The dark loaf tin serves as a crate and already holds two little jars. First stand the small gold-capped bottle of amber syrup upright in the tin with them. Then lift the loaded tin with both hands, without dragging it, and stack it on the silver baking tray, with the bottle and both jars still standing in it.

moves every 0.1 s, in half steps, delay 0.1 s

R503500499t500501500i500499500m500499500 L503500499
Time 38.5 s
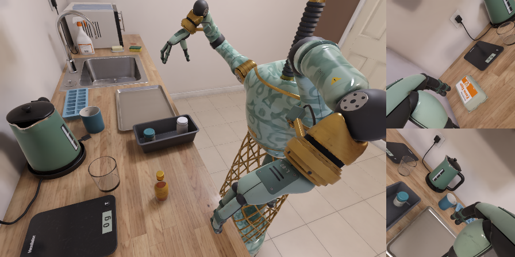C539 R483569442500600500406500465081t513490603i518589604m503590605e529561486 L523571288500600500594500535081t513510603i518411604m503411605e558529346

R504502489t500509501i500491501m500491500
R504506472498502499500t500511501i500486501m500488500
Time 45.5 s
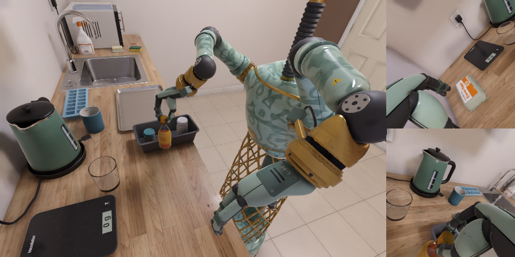C539 R479587374485596478418500558014t513524605i518550606m503550605e514540427 L523571288500600500594500535081t513510603i518411604m503411605e558529346

R499488601502536501500e498492554
R496488596500536500500e509484548
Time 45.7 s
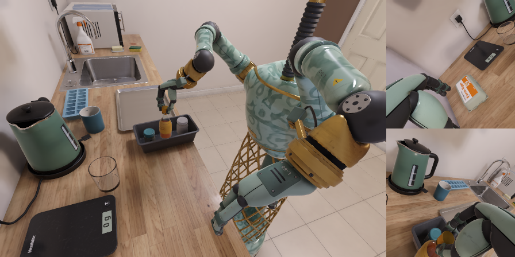C539 R479586385482596481427500568014t513524605i518550606m503550605e514539434 L524571288500600500594500535081t513510603i518411604m503411605e558529346

R498490580501530498500
R501494558501520498500
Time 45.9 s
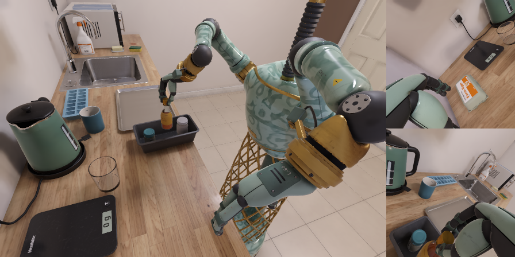C539 R478584395480596483436500577014t513524605i518550606m503550605e516537439 L523571288500600500594500535081t513510603i518411604m503411605e558529346

R501496532502512501500e506494508
R502498511
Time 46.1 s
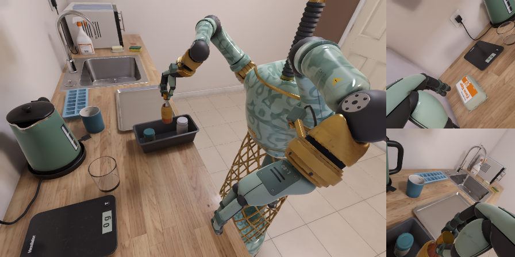C539 R478584400479597484441501581014t513524605i518550606m503550605e516536441 L523571288500600500594500535081t513510603i518411604m503411605e558529346

hold
hold
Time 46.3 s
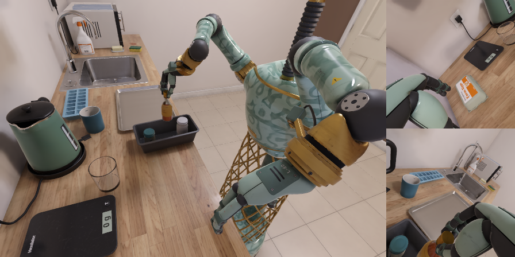C539 R478584400479597485442500582014t513524605i518550606m503550605e517535441 L523571288500600500594500535081t513510603i518411604m503411605e558529346

hold
hold
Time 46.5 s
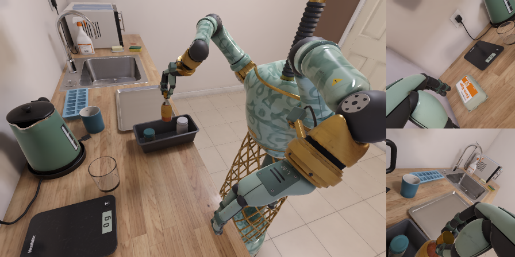C539 R478584400479597485442500581014t513524605i518550606m503550605e517535441 L523571288500600500594500535081t513510603i518411604m503411605e558529346

hold
hold
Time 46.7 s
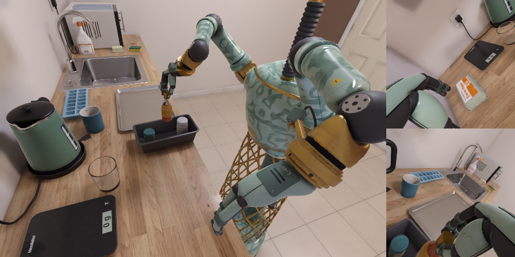C539 R478584400479597485442500581014t513524605i518550606m503550605e517535441 L523571288500600500594500535081t513510603i518411604m503411605e558529346

R504500501t503515496i498488496m501495498
hold
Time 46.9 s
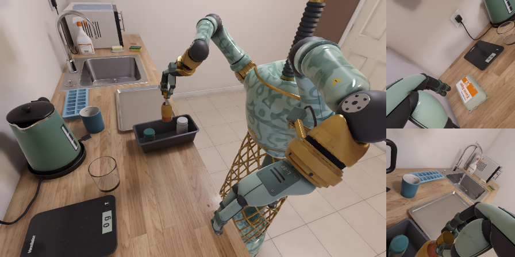C539 R478584400479597485442500581014t513524605i518550606m503550605e517535441 L523571288500600500594500535081t513510603i518411604m503411605e558529346

hold
R502498501
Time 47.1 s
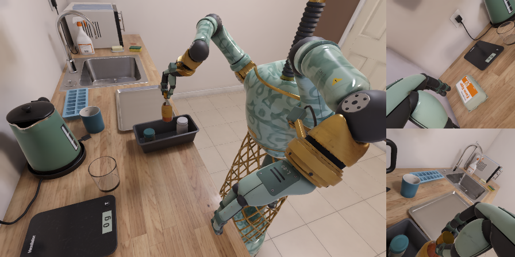C539 R478584400479597485442500581014t513524605i517550606m503550605e517535441 L523571288500600500594500535081t513510603i518411604m503411605e558529346

hold
hold
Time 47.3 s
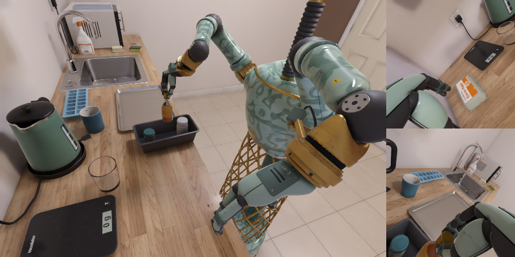C539 R478584400479597485442500581014t514523605i517550606m504550605e517535441 L523571288500600500594500535081t513510603i518411604m503411605e558529346

hold
R504500501
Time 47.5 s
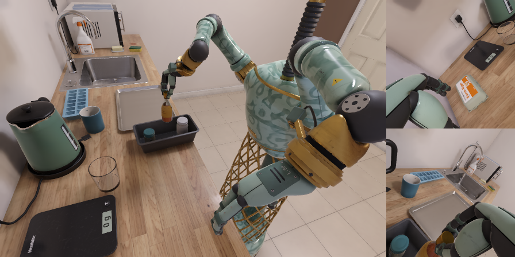C539 R478584400479597485442500581014t514523605i517550606m504550605e517536441 L523571288500600500594500535081t513510603i518411604m503411605e558529346

R500512500
R497528497
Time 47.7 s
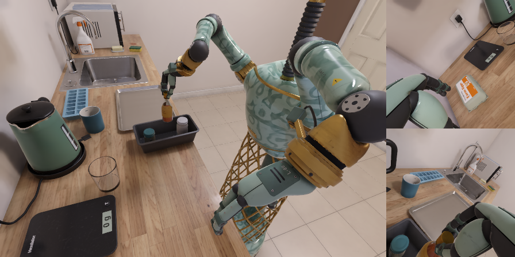C539 R478584400479597485442500581014t514523605i517550606m504550605e516536440 L523571288500600500594500535081t513510603i518411604m503411605e558529346

R499550497
R502568501
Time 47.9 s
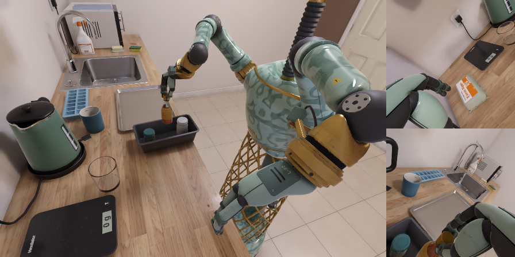C539 R477588399478597485442499581014t514523605i517550606m504550605e515537439 L524571288500600500594500535081t513510603i518411604m503411605e558529346

R502578501e473532486
R504578501e472536484
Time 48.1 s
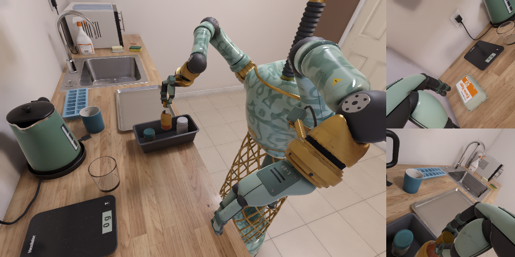C539 R477597399479597486442499581014t514523605i517550606m504550605e512540438 L523571288500600500594500535081t513510603i518411604m503411605e558529346

R503564503
R503546503
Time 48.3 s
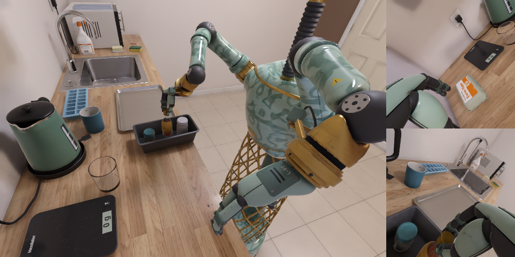C539 R477605399479597485442499581014t514523605i517550606m504550605e510543436 L523571288500600500594500535081t513510603i518411604m503411605e558529346

R504530501
R504516501
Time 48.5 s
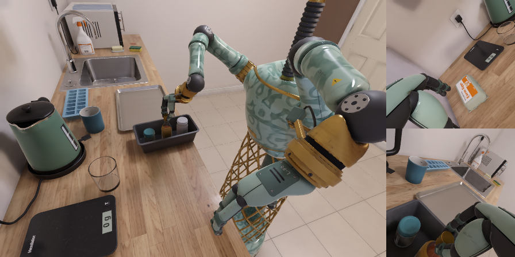C539 R477610399479597485442499581014t514523605i517550606m504550605e509545435 L523571288500600500594500535081t513510603i518411604m503411605e558529346

R503506503t501515496m500497499
hold
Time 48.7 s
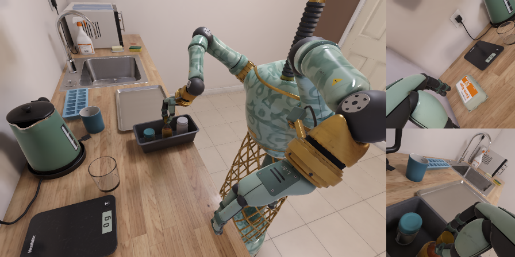C539 R477611399478597485442499581014t514523605i517550606m504550605e509545435 L524571288500600500594500535081t513510603i518411604m503411605e558529346

hold
hold
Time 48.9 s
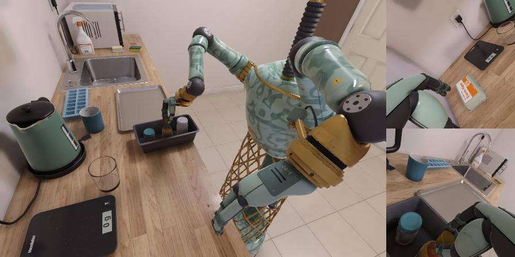C539 R477611399478597485442499581014t514523605i517550606m503550605e509545435 L524571288500600500594500535081t513510603i518411604m503411605e558529346

Rt500508498i500494498m500498499 L499506508499504504500t500492501i500508501m500508500
R501498503t501500500i500499500m501500500 L499514515495510507500t500488501i500512501m500512500
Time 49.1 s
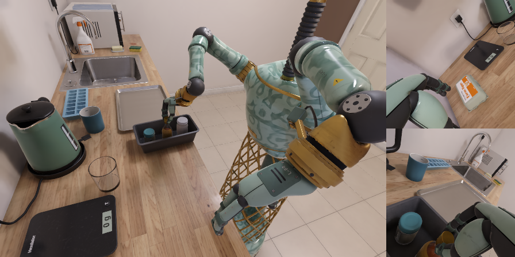C539 R477611399479597485442499581014t514523605i517550606m503550605e509545435 L523571288500600500594500534081t513510603i518411604m503411605e558529346

R503492503498500499500t500498500i500502500m500502500 L499522521493518513500t500488501i500513501m500512500
R503484503496502499500t500498500i500503500m500503500 L497528527492524516500t500488500i500511500m500512500
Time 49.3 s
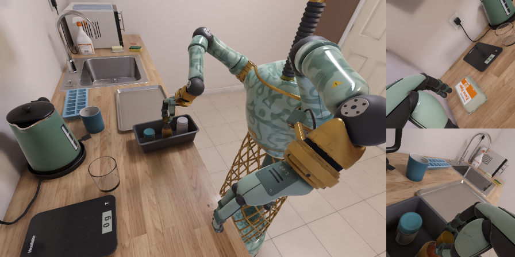C539 R477611399479597485442500581016t514522605i517551606m504550605e509545435 L523574289496600498595504530069t513501605i518421606m503419605e559528348

R500476506496502499500t500497500i500504500m500504500 L496532530492528518500t500489500i500511500m500512500
R494472511494504500500t500493499i500510499m500509500 L496534530491530520500t500489500i500510500m500511500
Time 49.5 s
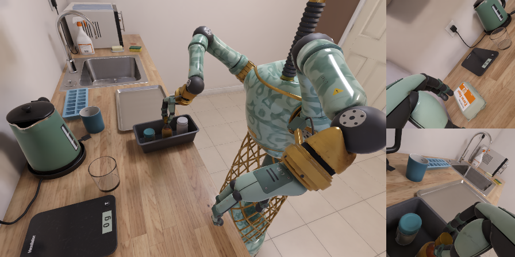C539 R477609399479597484443501582019t514520605i517553606m503552605e510544437 L522577292489599496597511520056t513495605i518427606m503426605e561527348

R485476520490506499500t500490499i500512499m500512500 L496536530491530520500t500492500i500504500m500503500
R474484531486508497500t499493500 L495536532492530518500t500499500i500502500m500503500
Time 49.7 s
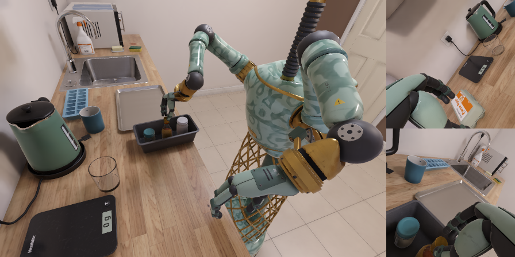C539 R476606400479596482444504583028t514517605i517558606m504557605e510543440 L521581295481598494598519508043t513489605i518433606m503433605e563526347

R465498539484510497500t499498500e492518548 L494536534492530518500t500496499i500505499m500503499
R462512542484510497500i501501500 L492536535489530519500t501483497i500513498m500508499
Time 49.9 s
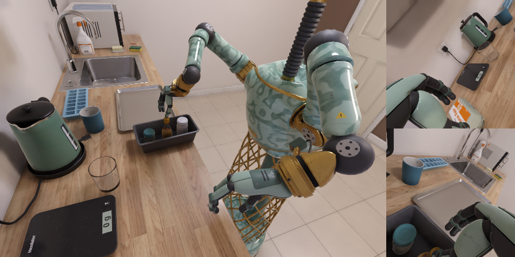C539 R473605404480595477447509584040t513512605i517564605m503564605e510544446 L520585298474596494596526497041t513487605i518434606m503433605e564525344

R467524541484510498500t500502500 L491538539489530519500t500495500i500504500m500502500
R473528535484510498500 L492538542491532520500t500503501i500496501m500499501
